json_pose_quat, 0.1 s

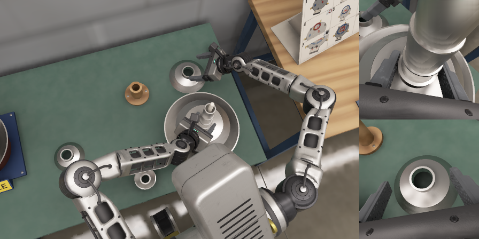R 601 -263 821, 53 50 -68, 68 -73 0, 90. L 377 -158 910, 34 -72 -60, -90 -43 0, 57. Base. Camera 167 120 1937, 24 -19 -95, -48 -87 5
{"right": {"position": [0.601, -0.263, 0.821], "rotation": [0.147, -0.855, -0.334, -0.369], "gripper": 0.090}, "left": {"position": [0.377, -0.158, 0.910], "rotation": [0.239, 0.758, -0.476, 0.377], "gripper": 0.057}, "base": [0.000, 0.000, 0.000]}

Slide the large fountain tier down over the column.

{"left": {"position": [0.377, -0.158, 0.909], "rotation": [0.240, 0.758, -0.475, 0.376], "gripper": 0.085}}
